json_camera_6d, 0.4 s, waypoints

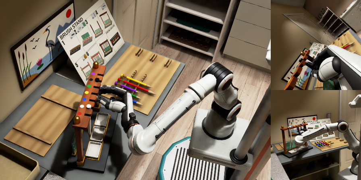R -149 14 1392, -90 -34 26, 42 -62 66, 10, tips 21 49 177, 34 80 178, 8 80 178, -14 61 79, -31 60 72. Base. Camera 2159, 7 -68 -73
{"arm": {"position": [-0.149, 0.014, 1.392], "rotation": [0.066, -0.701, -0.710, 0.425, -0.624, 0.656], "gripper": 0.010, "thumb": [0.021, 0.049, 0.177], "index": [0.034, 0.080, 0.178], "middle": [0.008, 0.080, 0.178], "ring": [-0.014, 0.061, 0.079], "little": [-0.031, 0.060, 0.072]}, "base": [0.000, 0.000, 0.000]}

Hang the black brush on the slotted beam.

{"arm": {"position": [-0.141, 0.015, 1.392], "rotation": [0.066, -0.701, -0.710, 0.425, -0.624, 0.656], "gripper": 0.021, "thumb": [0.021, 0.046, 0.177], "index": [0.034, 0.087, 0.178], "middle": [0.009, 0.086, 0.178], "ring": [-0.014, 0.058, 0.088], "little": [-0.032, 0.058, 0.078]}, "base": [0.000, 0.000, 0.000]}
